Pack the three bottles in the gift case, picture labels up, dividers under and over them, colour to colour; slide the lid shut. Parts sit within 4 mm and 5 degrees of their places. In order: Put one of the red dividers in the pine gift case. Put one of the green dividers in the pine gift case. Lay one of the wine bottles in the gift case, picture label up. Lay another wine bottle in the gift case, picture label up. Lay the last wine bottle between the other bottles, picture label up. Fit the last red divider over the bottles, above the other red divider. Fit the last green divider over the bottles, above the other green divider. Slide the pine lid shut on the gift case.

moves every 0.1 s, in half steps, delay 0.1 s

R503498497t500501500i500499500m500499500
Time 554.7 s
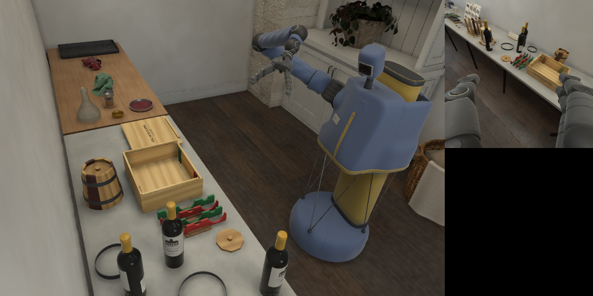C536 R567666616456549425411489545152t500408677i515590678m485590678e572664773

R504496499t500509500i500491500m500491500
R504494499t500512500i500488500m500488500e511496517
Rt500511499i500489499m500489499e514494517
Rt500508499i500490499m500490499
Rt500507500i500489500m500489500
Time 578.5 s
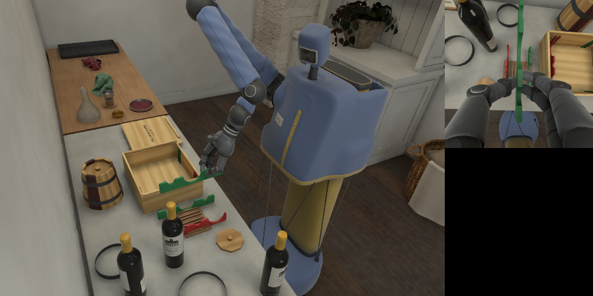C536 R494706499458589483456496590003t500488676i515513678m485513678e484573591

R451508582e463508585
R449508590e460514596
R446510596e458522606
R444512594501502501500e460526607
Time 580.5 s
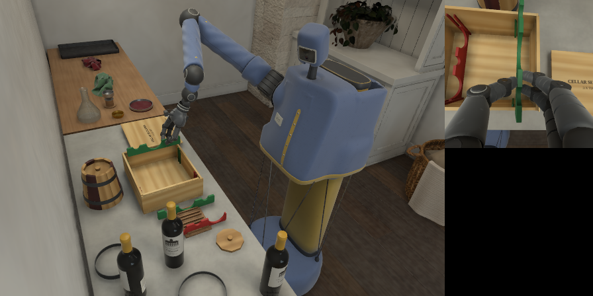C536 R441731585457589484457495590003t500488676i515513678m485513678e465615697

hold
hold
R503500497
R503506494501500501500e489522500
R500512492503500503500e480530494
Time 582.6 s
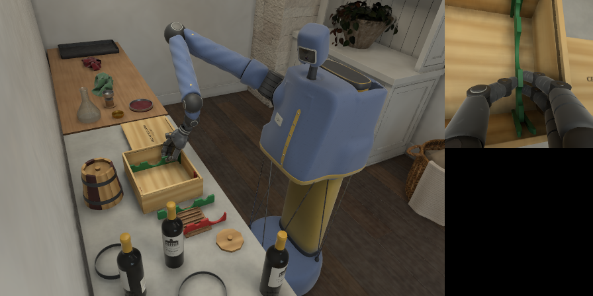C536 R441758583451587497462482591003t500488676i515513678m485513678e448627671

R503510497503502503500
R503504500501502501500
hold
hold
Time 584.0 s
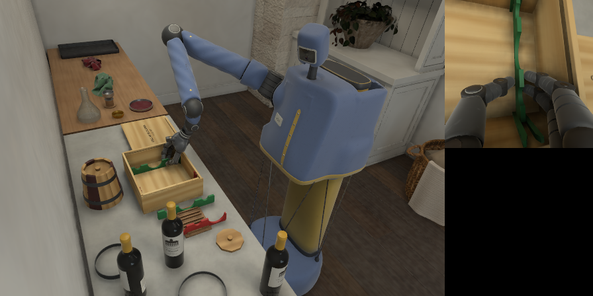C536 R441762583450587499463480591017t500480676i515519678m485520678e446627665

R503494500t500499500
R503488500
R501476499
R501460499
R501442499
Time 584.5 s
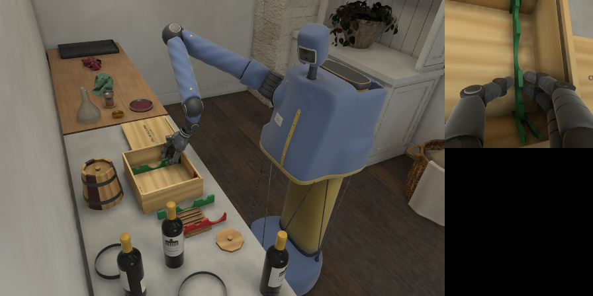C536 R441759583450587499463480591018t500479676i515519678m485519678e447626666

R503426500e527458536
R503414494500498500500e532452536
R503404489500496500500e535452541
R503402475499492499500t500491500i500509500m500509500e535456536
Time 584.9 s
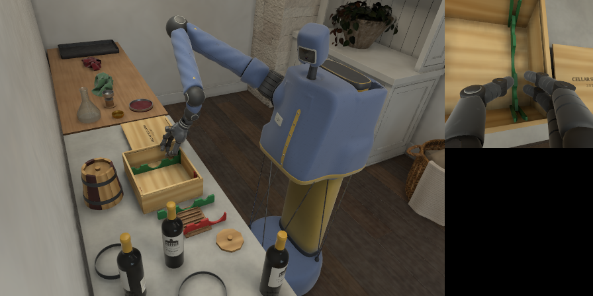C536 R440745583450587498463480591018t500479676i515519678m485519678e452617671

R502408456497486500500t500483500i500518500m500517500e530462524
R502416431497482500500t500483500i500518500m500518500e518466504
R502426408496478499500e510472485
R503436393496476499500t500495500e502476467
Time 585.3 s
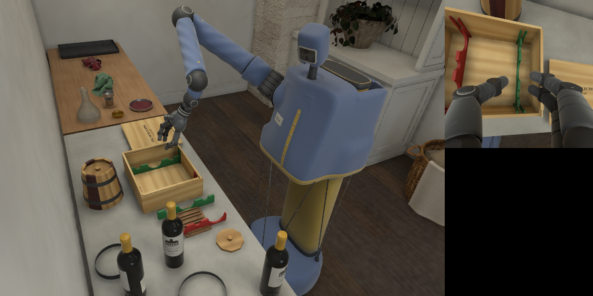C536 R441726574451587492454482587046t500465676i515533678m485533678e459607674

R504444387494478500500e497480455
R502450385494480500500e495484449
R501452384494480500500e495488446
R502454383494480500500e493490442
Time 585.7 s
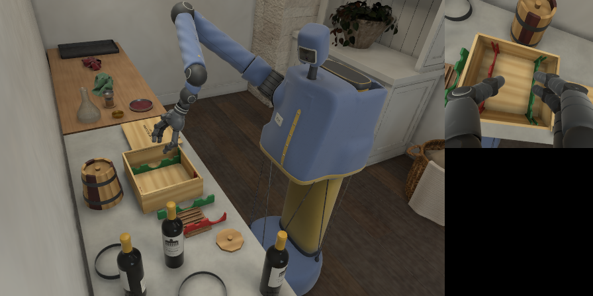C536 R441714550454587482441485579056t500460676i515538678m485538678e459600662

R504458384494480500500e492492441
R502458380494480500500e492494438
R502460380494482500500e492498435
R502462380494482500500e493500433
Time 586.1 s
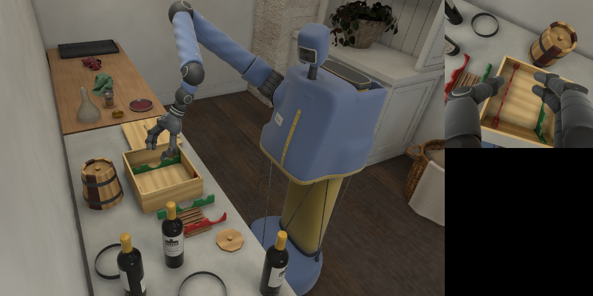C536 R441705525458587473430487570056t500460676i515538678m485539678e458596647

R502464380494482500500e493502433
R502466380494482500500e495504429
R502466380494482500500e496506431
R502466380494482500500e498508429
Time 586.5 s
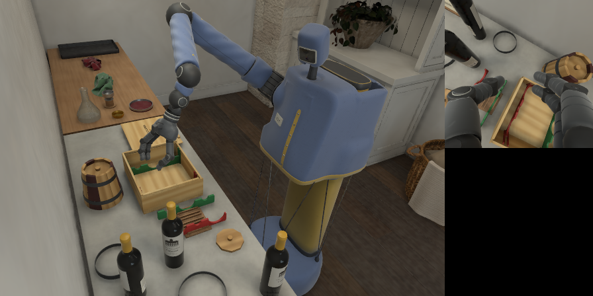C536 R441697499462586466421490561056t500460676i515538678m485539678e458595630

R501468378494480500500e498512426
R499472377494480500500e500514424
R501472376494482500500
R501476376494482500500
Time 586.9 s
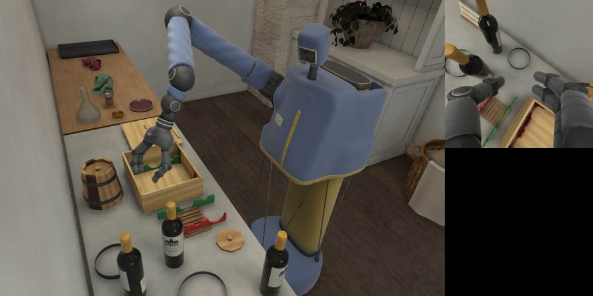C536 R440691473468585459414492550056t500460676i515538678m485539678e459595614

R499478377494480500500
R498482376492480500500
R498486376492478500500
R496496383493478501500
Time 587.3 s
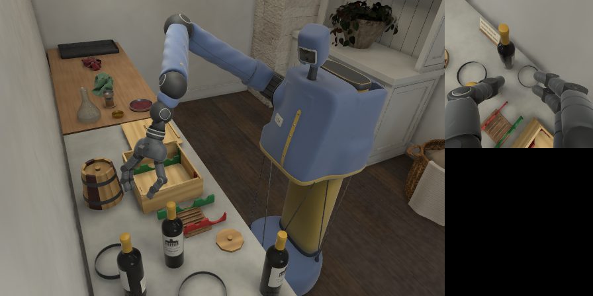C536 R440686446476584452407494537056t500460676i515538678m485539678e461599595

R496502394493478501500
R496508414494480500500
R496510442494486500500
R499508470496492501500
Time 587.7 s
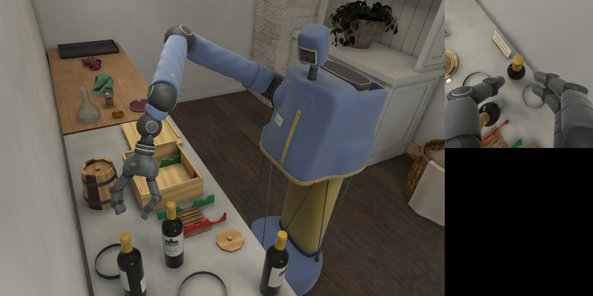C536 R439687423484583446403496522056t500460676i515538678m485539678e463605579

R500502489
hold
hold
hold
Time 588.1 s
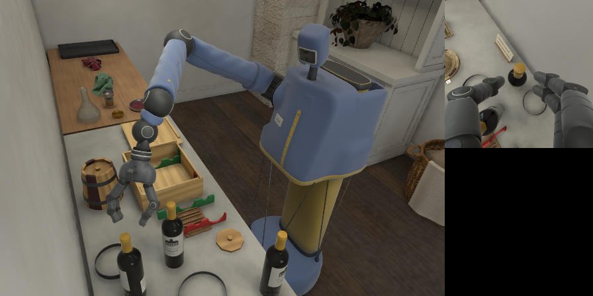C536 R439688419486582444402496518056t500460676i515538678m485539678e463607576

R500508494t500501500i500499500m500499500
R500518489t500508499i500494499m500493499
R497532480t500503500i500497500m500496500
R496540473t500507499i500494499m500494499
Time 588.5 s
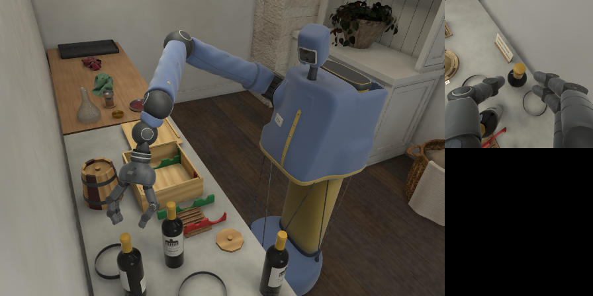C536 R438690418486582444402496518053t500462676i515537678m485537678e463609575

R495542472499500499500t500516496i500487497m500487497
R496536476t500499500i500499500m500500501
R497532480i500503501m500503501
R500524480t500499503i500500502m500500502
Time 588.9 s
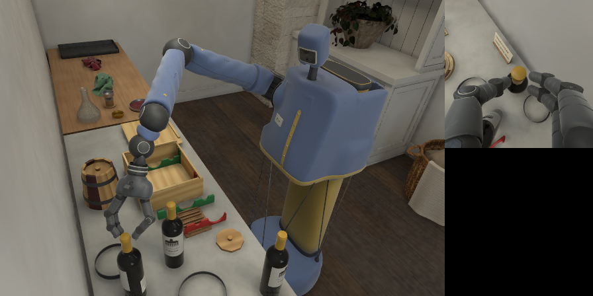C536 R437699412487582444402497518031t500474674i515528676m485527676e462615569

R502518484t500509501i500490501m500488500
R501512490m500488500
R501504496t500512500i500488500m500487500
Rt500502499i500500499m500500499
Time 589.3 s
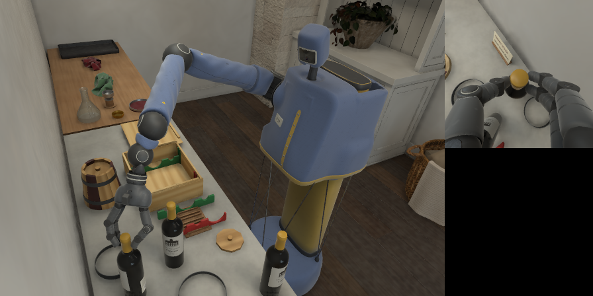C536 R436703409487582444402497518026t500475677i515524678m485523678e463618566

Rt500511496i500494497m500494497
Rt500522489i500486493m500485492
R501496499t500528486i500480491m500479491
R501492499t500526487
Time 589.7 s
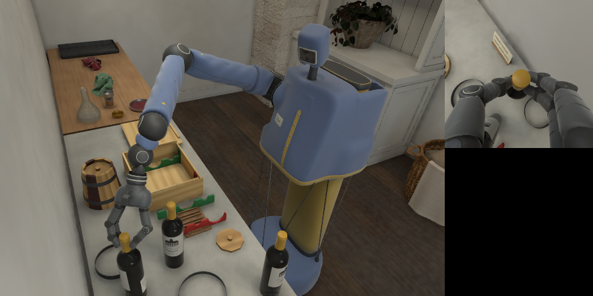C536 R436704409487582444402497518020t500478676i515521677m485520677e463618566

R503486500501504501500t500528487i500478492m500478492
R506480500501516501500
R509474497499528501500m500478491
R511474497499542501500i500478491
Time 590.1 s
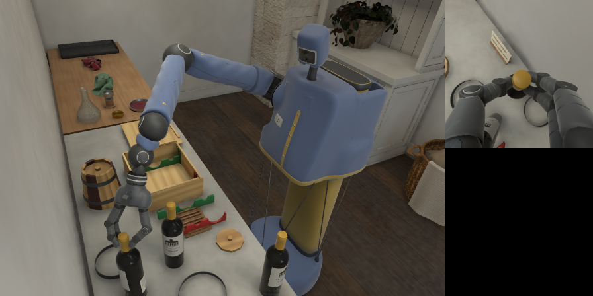C536 R436703409484582445403496523019t500479675i515521677m485519677e464617565

R510482499500552500500
R511486500500550500500
R508492500500540503500
R506498500500524503500
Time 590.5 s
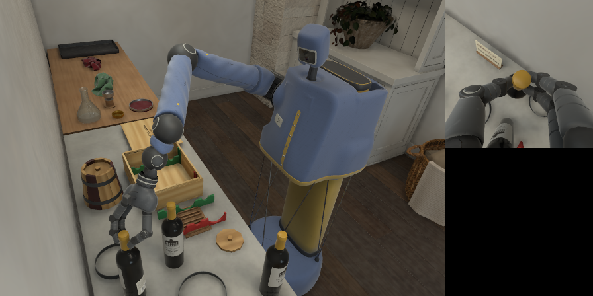C536 R437701409467582453416497554018t500479675i515520677m485519677e470615558

R504506501
R503504503500502500500
R503500503
hold
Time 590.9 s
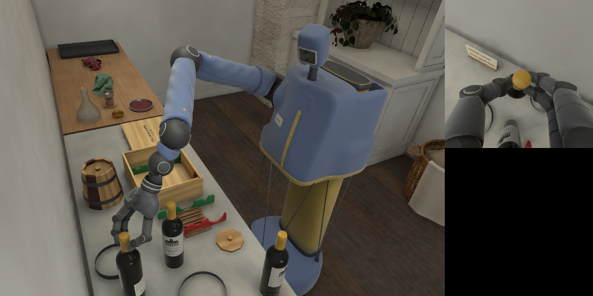C536 R437703409462582457422496562018t500479675i515520677m485519677e472616554

R506494503
hold
hold
R503498503
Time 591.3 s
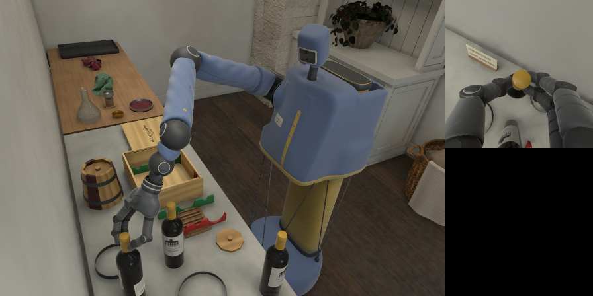C536 R437703409462582457422496562018t500479675i515520677m485519677e472616554

R503500503
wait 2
R503498500
R503496500
R503494500501500501500
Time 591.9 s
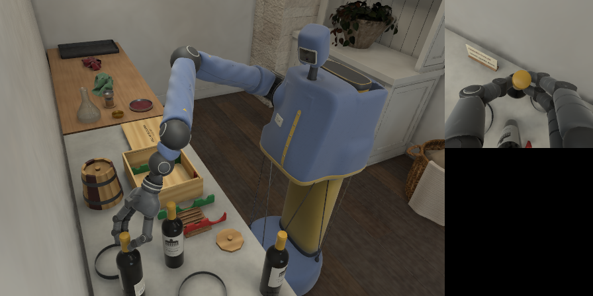C536 R437704409462582457422496562018t500479675i515520677m485519677e472616554

R501498499t500521491i500483494m500483494
Rt500507497i500494498m500494498
Rt500499500i500501500m500501500
Rt500498500i500502500m500502500
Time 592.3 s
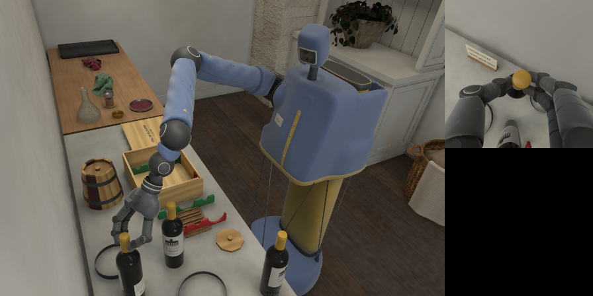C536 R437703408461582457422496562020t500478676i515521677m485519677e472616553

Rt500498500i500503500m500504500
Rt500497500i500504500m500504500
Rt500495500i500505500m500506500
Rt500494500m500505500
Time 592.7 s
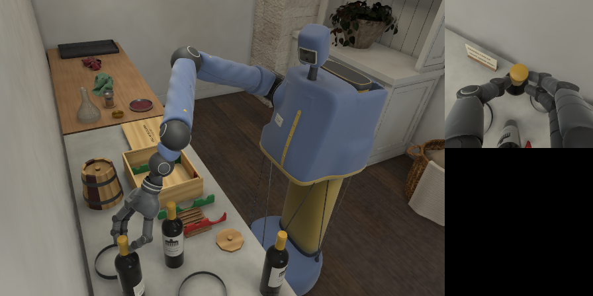C536 R437704409461582457422496562028t500474676i515525678m485524678e472616553

Rt500495500
Rt500496501
Rt500495501i500506501m500506501
R506492503t500488500i500514500m500514500
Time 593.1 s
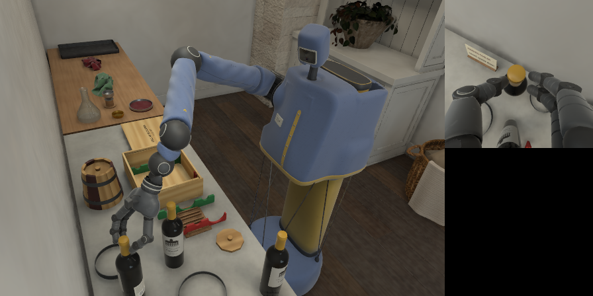C536 R436704409461582457422496562038t500468676i515528678m485528678e472616553

R508486506t500481500i500522500m500522500
R514474511t500476500i500526500m500526500
R520462520t500476500i500525500m500525500
R522448526497498500500
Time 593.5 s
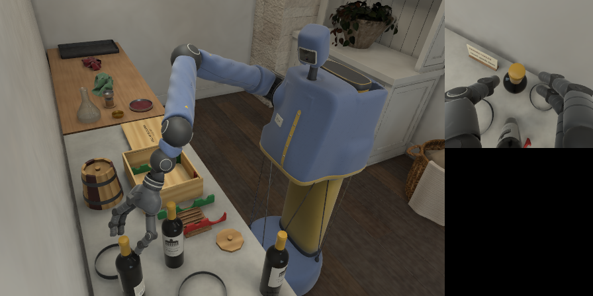C536 R438700410461582457422496562083t500446677i515552678m485552678e472614554

R522446531494494500500e488466545
R513456535489484500500e464480572
R500476537482472501500e440500599
R481508538476462501500e429514618
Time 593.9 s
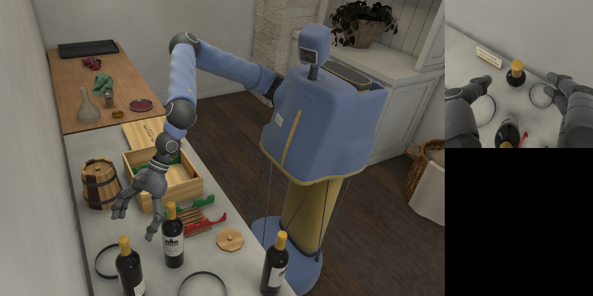C536 R442691417464578449417499556108t500434677i515564678m485564678e469607565

R470532541470456501500e417542630
R466556542467454501500
R462574544465450501500
R460588539463450503500
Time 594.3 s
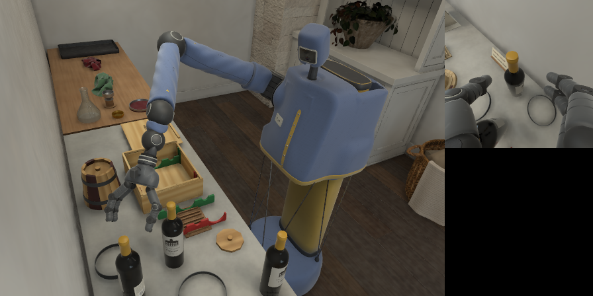C536 R436699425482565426404505527108t500434677i515564678m485564678e453614591

R459596538463450503500
R463602528462450501500
R466610520462448501500e464650527
R476610507463452503500e483620474
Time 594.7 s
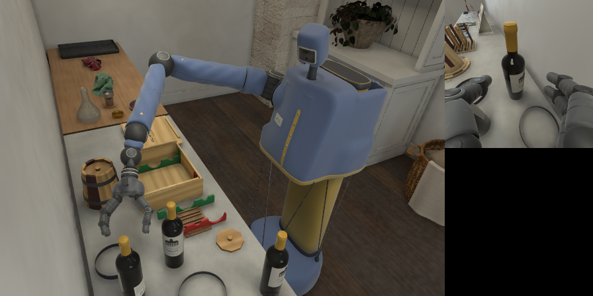C536 R428718431511545411401506490108t500434677i515564678m485564678e439643611

R487600493466456503500e500598438
R499576484475466503500e506592432
R504552484483478503500e507576445
R504526493490490501500
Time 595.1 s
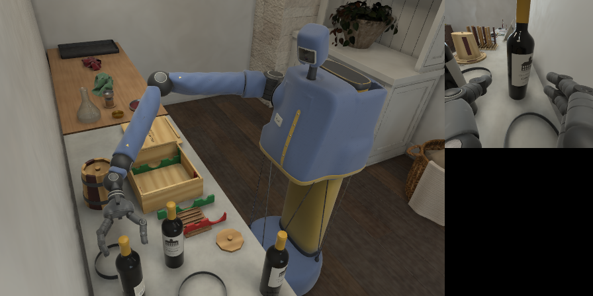C536 R426737430536527411407499462108t500434677i515564678m485564678e437662602

hold
hold
R503498497
hold
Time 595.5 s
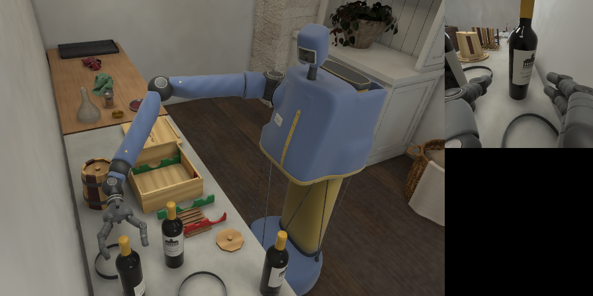C536 R426739429539524411409498460108t500434677i515564678m485564678e438667599

hold
R501496499
R501496499
hold
R503498497
hold
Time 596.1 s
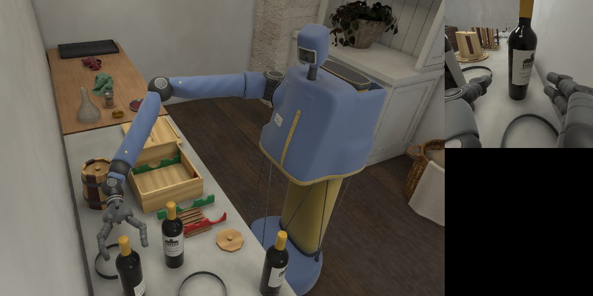C536 R426739429539524411409498460108t500434677i515564678m485564678e438668598

hold
R506498489t500508500i500495500m500495500
R509500477
R516502462500498500500t500506500i500495500m500495500
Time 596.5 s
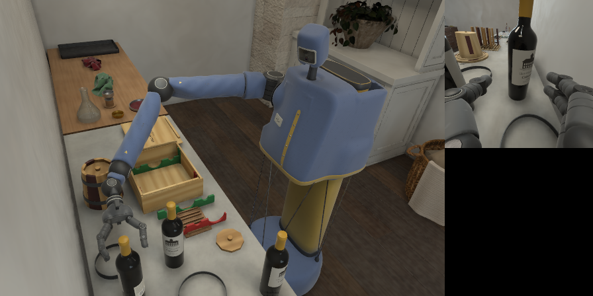C536 R426739428539524411409498460106t500435677i515564678m485563678e438668597

R519504453t500501500i500495500m500495500
R517504458
R513504470t500501500
R506500486t500498500i500499500m500499500
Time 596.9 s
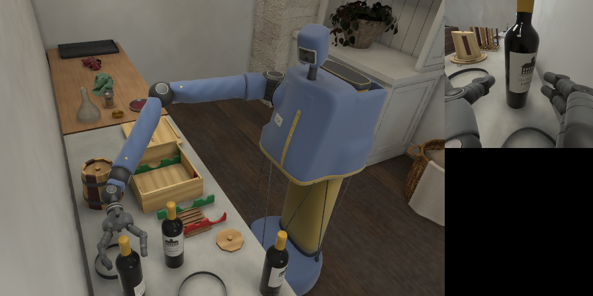C536 R429740419540524412409498459095t500440677i515557678m485557678e440671589

Rt500504500i500496500m500495500
Rt500502500i500499500m500499500
R503496500t500505500i500496500m500496500
Rt500500499i500501500m500502500
